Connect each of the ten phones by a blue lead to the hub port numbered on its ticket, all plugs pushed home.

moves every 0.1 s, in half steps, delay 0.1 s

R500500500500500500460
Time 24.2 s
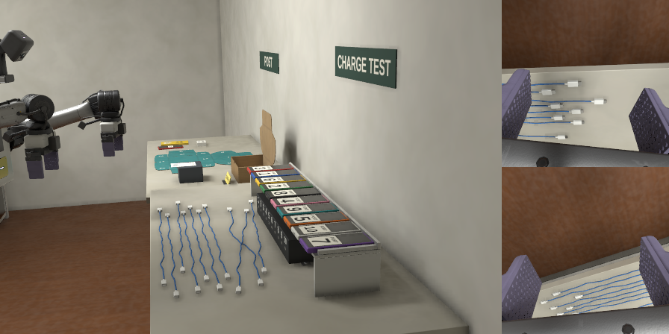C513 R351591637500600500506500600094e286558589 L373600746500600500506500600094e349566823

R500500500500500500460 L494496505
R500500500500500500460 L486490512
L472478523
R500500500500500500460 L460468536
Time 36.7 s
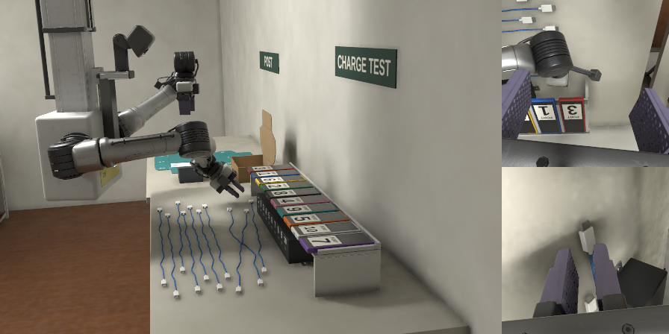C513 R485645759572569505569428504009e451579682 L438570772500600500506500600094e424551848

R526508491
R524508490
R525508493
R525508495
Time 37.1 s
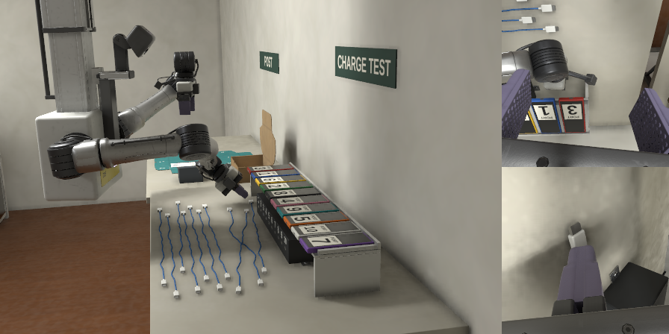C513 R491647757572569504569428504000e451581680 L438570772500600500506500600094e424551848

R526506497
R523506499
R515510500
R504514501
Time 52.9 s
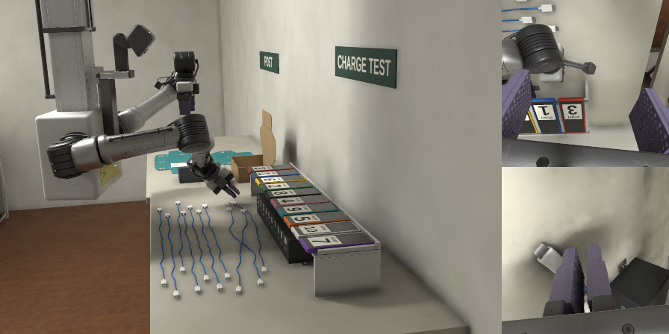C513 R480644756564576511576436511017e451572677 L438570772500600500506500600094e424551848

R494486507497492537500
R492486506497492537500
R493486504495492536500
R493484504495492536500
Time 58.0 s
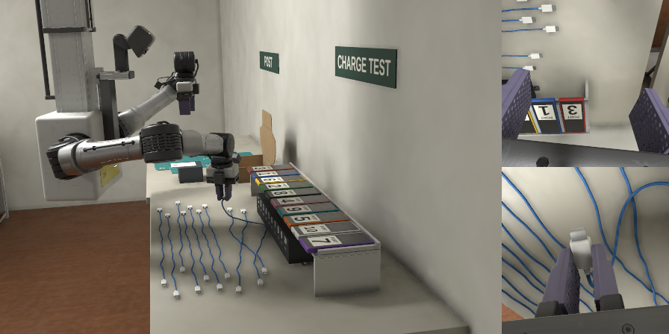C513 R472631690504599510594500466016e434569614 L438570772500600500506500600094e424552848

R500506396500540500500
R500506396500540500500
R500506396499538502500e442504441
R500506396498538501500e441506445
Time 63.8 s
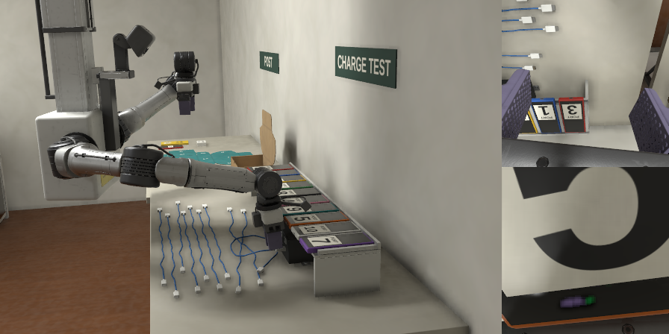C513 R507641620510599502517500402025e425579600 L438570772500600500506500600094e424551848

R468458543500482500500
R465468569500470500516
R463478583500464500500
R462480587500464500500
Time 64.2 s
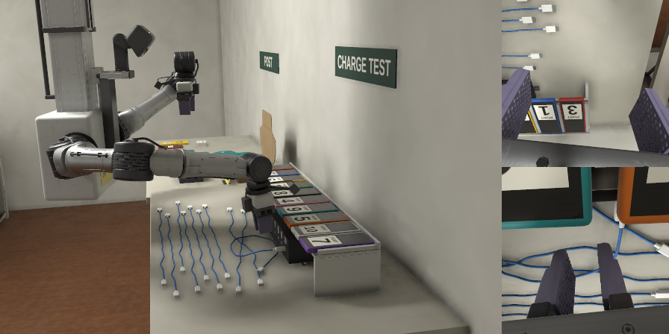C513 R500634633510599503536500407025e422575598 L438570772500600500506500600094e424551848

R464482587499464502500
R467486588499464502500e514484517
R473490590502464501500e520484523
R477494591502464501500
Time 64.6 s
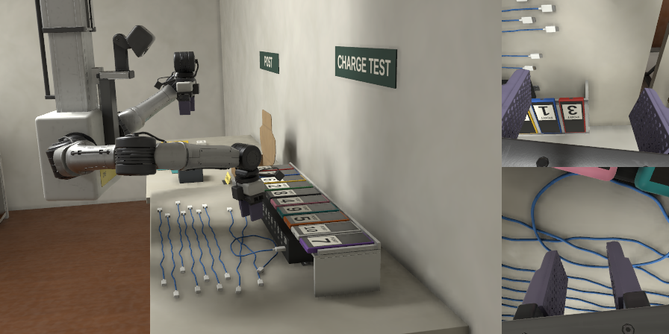C513 R493631652509599506560499420041e424572601 L438570772500600500506500600094e424551848

R481498592500464500500
R485502594500464500500
R489504595502464501500
R490508595502464501500
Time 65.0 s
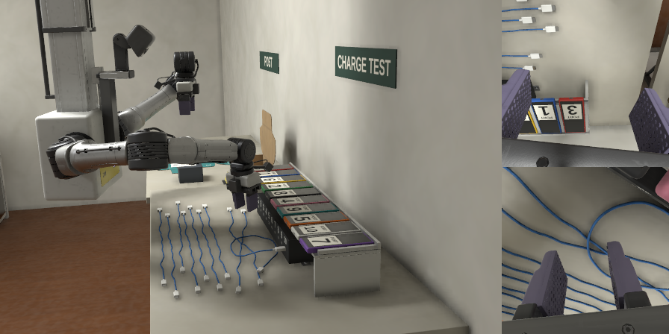C513 R489631672507599508579500439041e431572609 L438570772500600500506500600094e424551848

R492508596500464500500e541498558
R492508596500464500500e540498562
R492506596500464500500e537502563
R490508595500464500500e535504565
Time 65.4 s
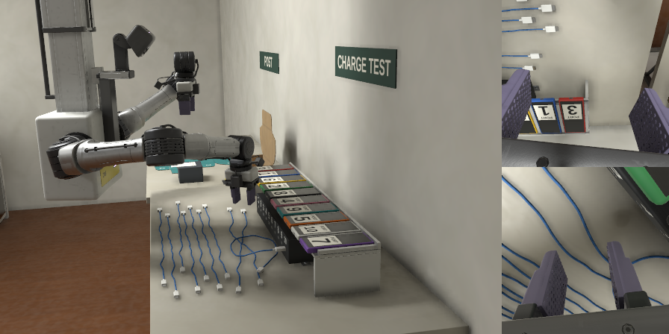C513 R487633693504600509593500463041e440572622 L438570772500600500506500600094e424551848

R491506593500464500500
R493506594502464501500
R492508596502464501500
R490508595500464500500
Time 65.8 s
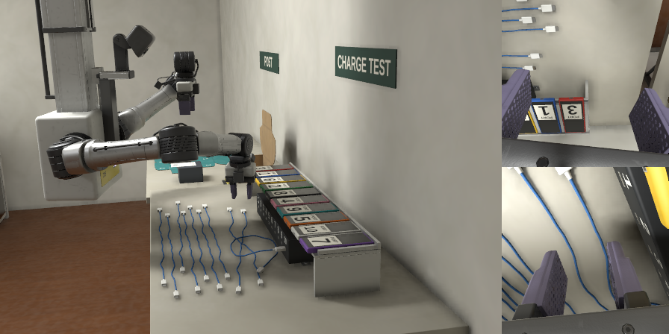C513 R486634714501599510599500490041e447574638 L438570772500600500506500600094e424551848

R491506585501468498500
R493506573501472498500
R495504553500478500500
R497502537500486500500
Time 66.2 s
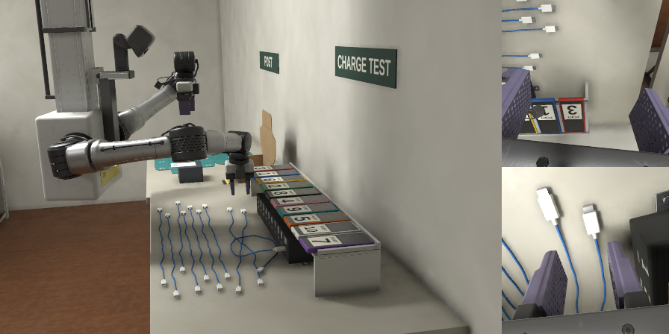C513 R484635730499600510599500511041e451576652 L438570772500600500506500600094e424551848

R498500520
R500500506500498500500
hold
hold
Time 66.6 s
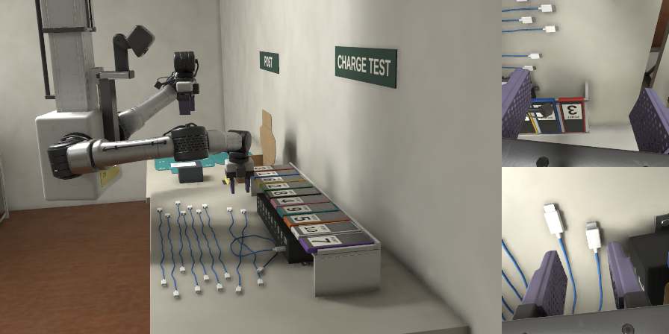C513 R484635732499600510599500514041e451577654 L438570772500600500506500600094e424551848

R500512494
R502528488
R502546480
R503554476
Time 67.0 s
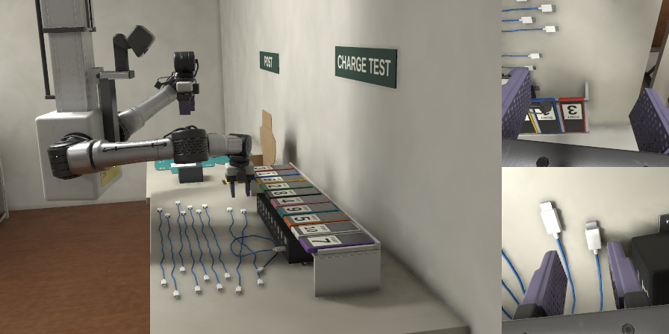C513 R484641730499599510599500514041e451580652 L438570772500600500506500600094e424551848

R504552478
R504544487e498516491
R502536494
R500528500
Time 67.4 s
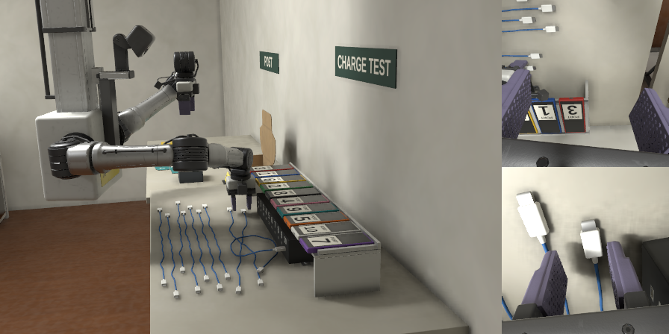C513 R485651727499599510599500514041e451584651 L438570772500600500506500600094e424551848

R498516499
hold
R500500500
R502500501502500501460
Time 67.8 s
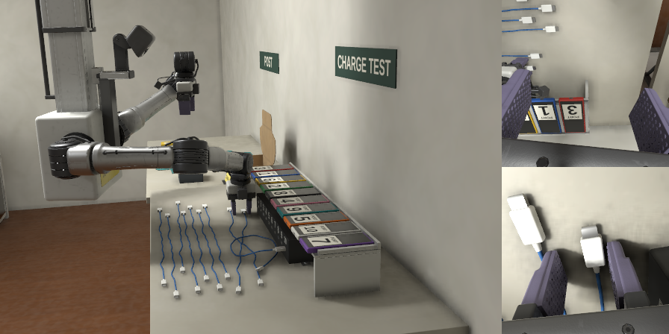C513 R484653727499599510599500514041e451586651 L438570772500600500506500600094e424551848

hold
R500500500
hold
hold
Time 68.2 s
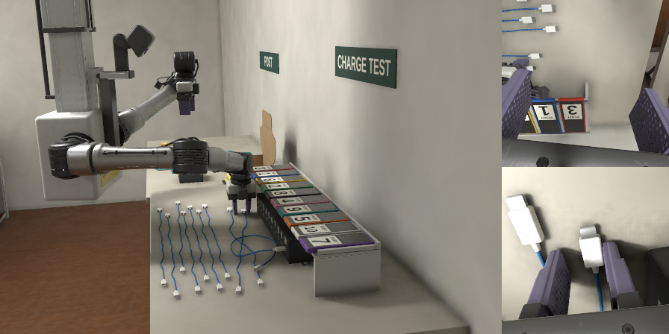C513 R485653727498599511599500514025e451586651 L438570772500600500506500600094e424551848

hold
hold
hold
hold
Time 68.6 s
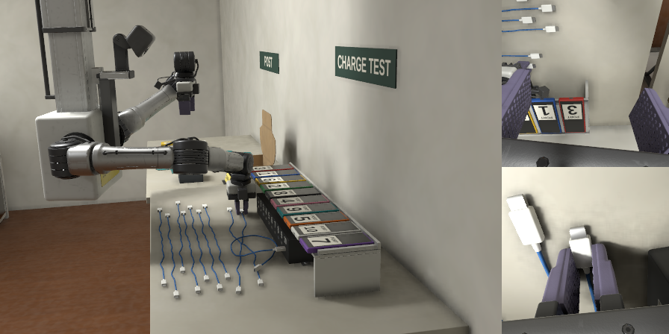C513 R485653727498599511599500514016e451586651 L438570772500600500506500600094e424551848

hold
hold
hold
hold
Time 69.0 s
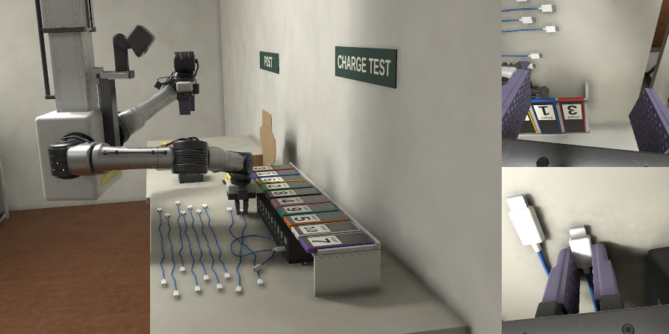C513 R485653727498599511599500514016e451586651 L438570772500600500506500600094e424551848

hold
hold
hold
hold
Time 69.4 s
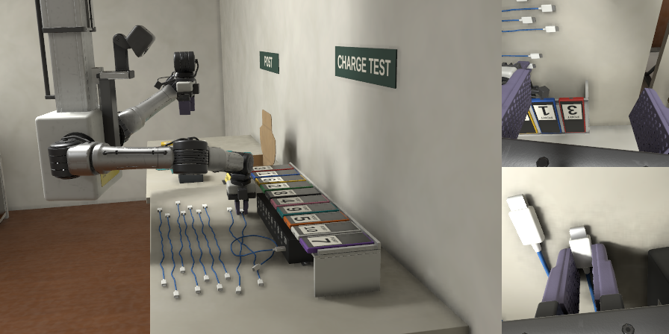C513 R485653727498599511599500514016e451586651 L438570772500600500506500600094e424551848

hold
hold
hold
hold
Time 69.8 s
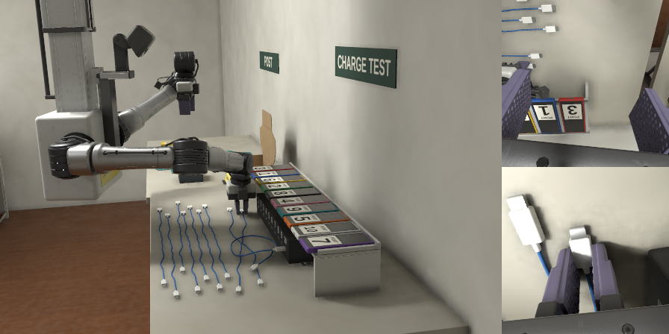C513 R485653727498599511599500514016e451586651 L438570772500600500506500600094e424551848

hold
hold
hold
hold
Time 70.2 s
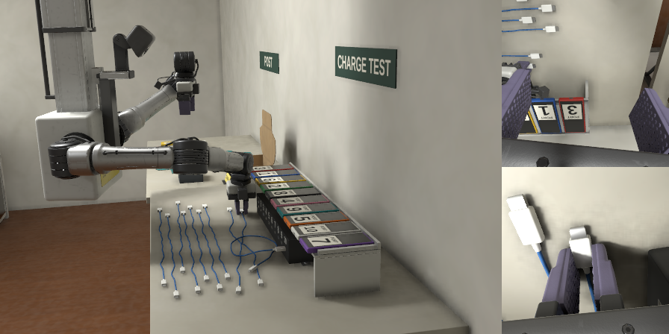C513 R485653727498599511599500514016e451586651 L438570772500600500506500600094e424551848

R498486499
R495472496
R491458483500508500500
R486450464500516500500
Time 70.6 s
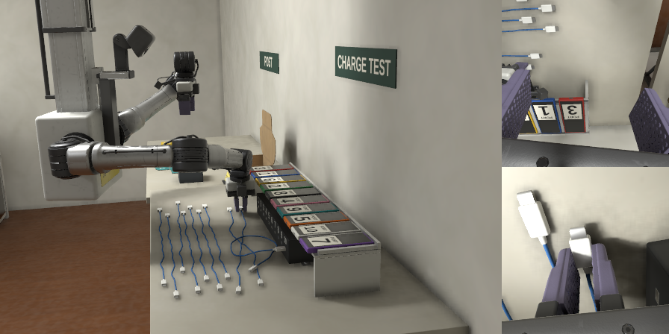C513 R483648725499599511599500512016e451583648 L438570772500600500506500600094e424551848

R481448444500526500500
R477450429500534500500
R475454422499536502500
R476458420499536502500
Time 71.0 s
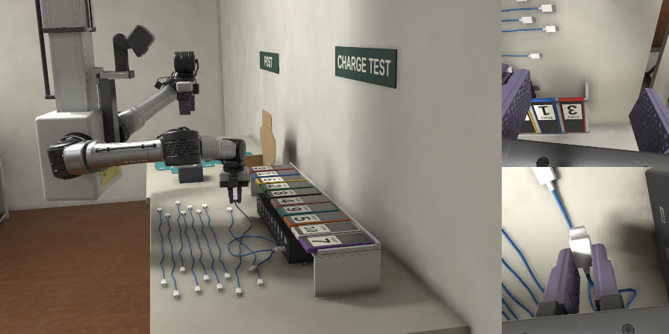C513 R479637711502599511599500489016e445575633 L438570772500600500506500600094e424551848

R479466417499538502500e462470426
R482476413498538499500e457474427
R484486412498536499500e455486428
R487494411499536502500e452494429
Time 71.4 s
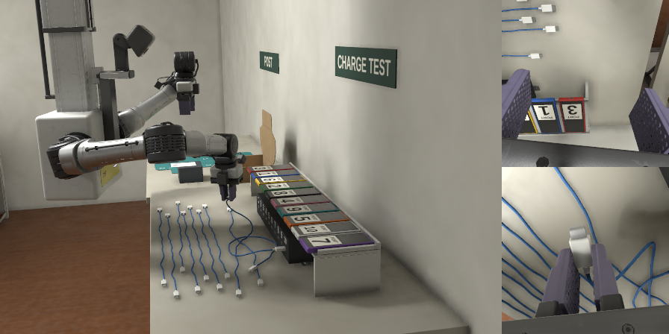C513 R475631693505599510592499462016e436570617 L438570772500600500506500600094e424552848

R490500407499538502500
R493506406500538500500
R493508406500536500500
R491508405500536500500
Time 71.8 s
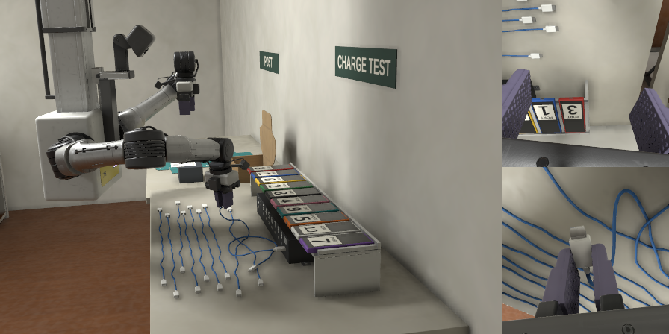C513 R473632672507599509578500437016e425571602 L438570772500600500506500600094e424551848

R491508405500536500500e441506445
R493508406500538500500e441504451
R500512410500538500500
R507516414500536500500
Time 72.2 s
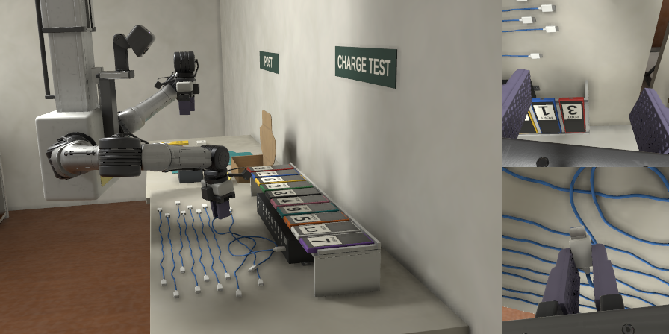C513 R471634652509599507557500418016e412573591 L438570772500600500506500600094e424552848

R518522420498536499500
R530528421498538499500
R544534428500538500500
R556538437500536500500
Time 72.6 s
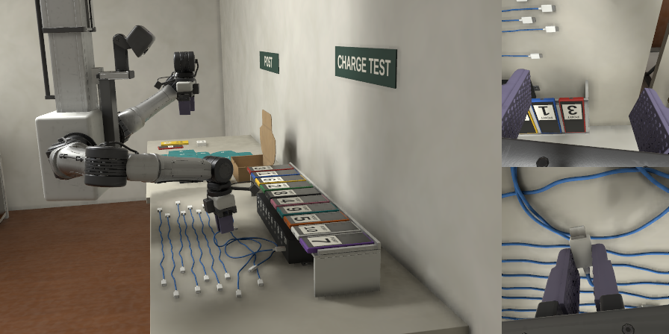C513 R477640635510599504532500405016e407577587 L437570772500600500506500600094e424551848

R559534455500528500500e528510517
R557526471500520500500e535502523
R548516487498510499500e533504522
R535508500e526508518
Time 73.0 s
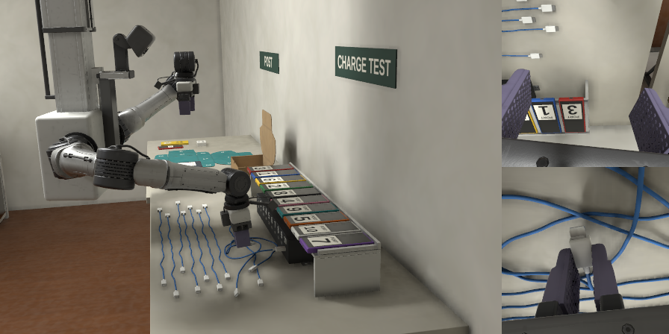C513 R489646628510599502517500401016e414579591 L438570772500600500506500600094e424551848

R518502503e514500510
hold
R500500500
hold
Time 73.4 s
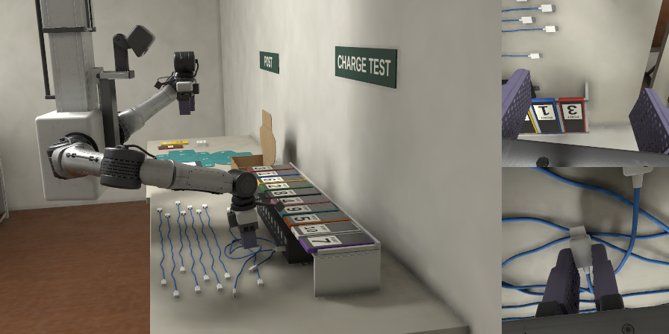C513 R491646628511599501517500401016e416579592 L438570772500600500506500600094e424551848

R502500501
R512500503
R524500505
R538500507500502500500
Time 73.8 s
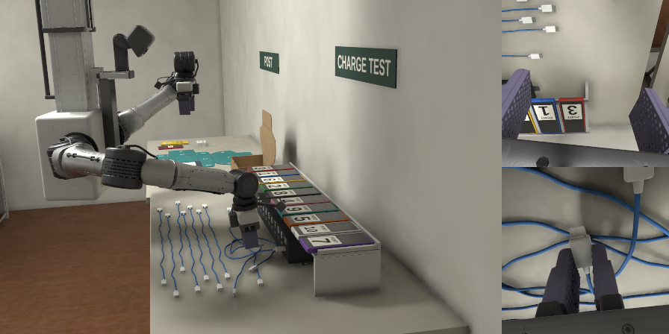C513 R494646628510599502517500401016e418579594 L437570772500600500506500600094e424551848

R548500508
R546500507
R538500505
R526500504
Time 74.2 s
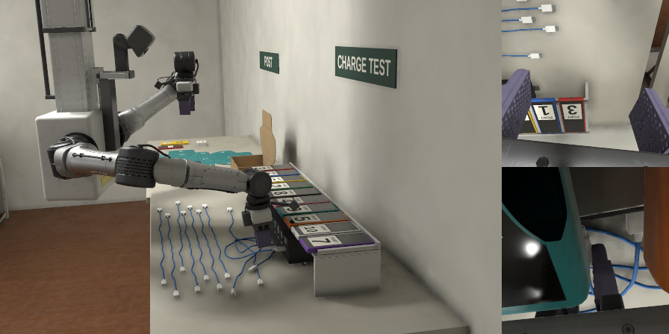C513 R503646630510599501516500401016e425580600 L438570772500600500506500600094e424551848

R518500503
R516500503
R516500503
R518500503
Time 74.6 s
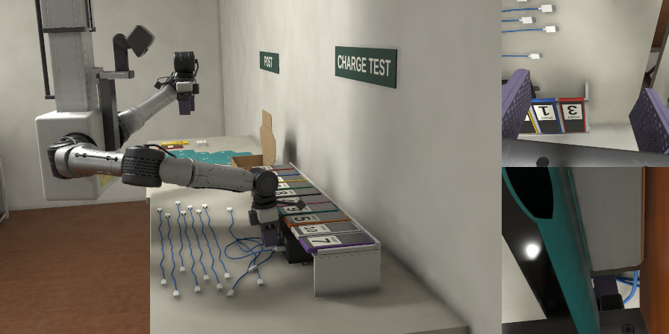C513 R506646630510599501516500401016e427581603 L437570772500600500506500600094e424551848

R522500504501500498500
R525500506
R525500506
R524500505
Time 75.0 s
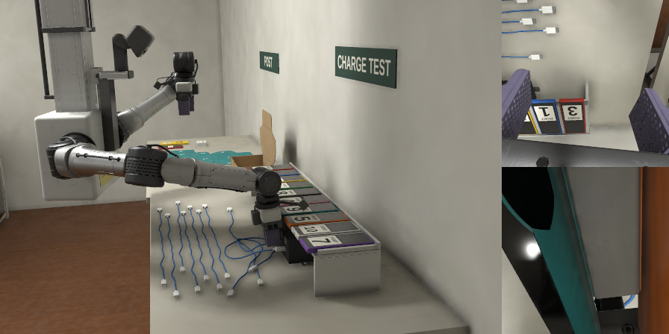C513 R508646631509600502516500401016e429581605 L437570772500600500506500600094e424551848

R520500504
R508500502
R496500501
R496500501
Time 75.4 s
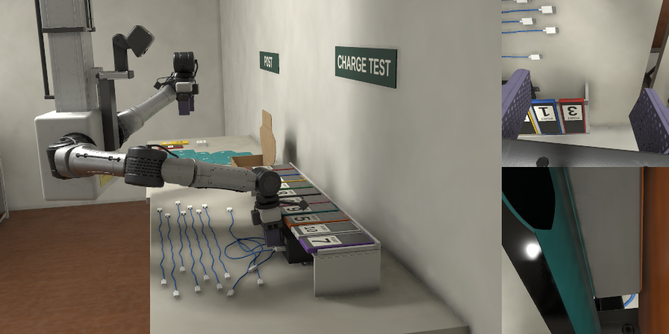C513 R508646631510599501516500401016e428581603 L438570772500600500506500600094e424551848

R496500501
hold
hold
R498500499
hold
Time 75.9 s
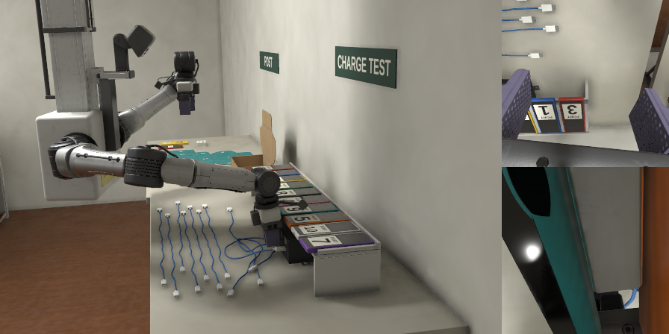C513 R508646631511599502516500401016e428581603 L438570772500600500506500600094e424551848

R498500499
hold
R498500499
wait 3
R498500499500500500510
R498500499500500500509
hold
